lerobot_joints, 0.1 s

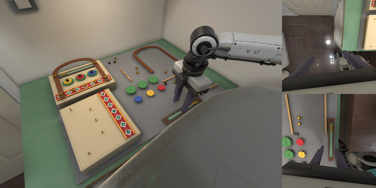R joints 114 101 -118 135 -96 90 -37, 272 -388 62, 0 1 -100, -95 30 0, 44. L joints 145 60 -126 113 118 -93 45, 380 300 247, 0 0 -100, 0 -100 0, 128. Torso joints 372. Base. Head -41 48. Camera 129 -52 489, 50 -44 -75, -66 -75 0
{"right_j1.pos": 113.6, "right_j2.pos": 100.8, "right_j3.pos": -117.5, "right_j4.pos": 135.5, "right_j5.pos": -95.7, "right_j6.pos": 89.6, "right_j7.pos": -36.9, "right_grip.pos": 35, "left_j1.pos": 144.6, "left_j2.pos": 59.7, "left_j3.pos": -125.8, "left_j4.pos": 112.7, "left_j5.pos": 118.2, "left_j6.pos": -93.2, "left_j7.pos": 45.4, "left_grip.pos": 100, "t1.pos": 372.4, "forward.pos": 0.0, "left.pos": 0.0, "turn_left.pos": 0.0, "pan.pos": -41.5, "tilt.pos": 48.2}

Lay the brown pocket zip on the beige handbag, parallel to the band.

{"right_j1.pos": 112.7, "right_j2.pos": 105.8, "right_j3.pos": -118.0, "right_j4.pos": 135.2, "right_j5.pos": -98.5, "right_j6.pos": 90.1, "right_j7.pos": -49.5, "right_grip.pos": 35, "left_j1.pos": 144.6, "left_j2.pos": 59.6, "left_j3.pos": -125.8, "left_j4.pos": 112.7, "left_j5.pos": 118.1, "left_j6.pos": -93.2, "left_j7.pos": 45.4, "left_grip.pos": 100, "t1.pos": 372.6, "forward.pos": -0.1, "left.pos": 0.0, "turn_left.pos": 0.0, "pan.pos": -41.4, "tilt.pos": 48.2}
